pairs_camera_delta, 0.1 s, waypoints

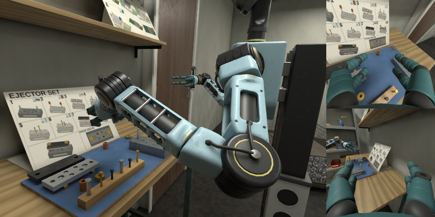R 105 -170 1174, -83 15 -54, -56 -22 80, 112, tips 19 -66 131, 19 66 131, -19 66 131, -19 -66 131. L -184 24 624, -33 30 89, 87 -26 41, 58, tips 19 38 131, 19 -36 131, -19 -36 131, -19 36 131. Base. Camera 1226, 4 -98 -20

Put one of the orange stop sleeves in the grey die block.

R: position x=+1 y=+0 z=+0 rotation rx=+0.0 ry=+0.0 rz=+0.1 | L: position x=-21 y=+16 z=+13 rotation rx=-9.4 ry=-10.5 rz=-9.2 grip=+3 thumb thumb_x=+0 thumb_y=+1 thumb_z=+0 index index_x=+0 index_y=-2 index_z=+0 middle middle_x=+0 middle_y=-2 middle_z=+0 ring ring_x=+0 ring_y=+2 ring_z=+0 | base forward=+1 left=-1 turn_left=+0.0
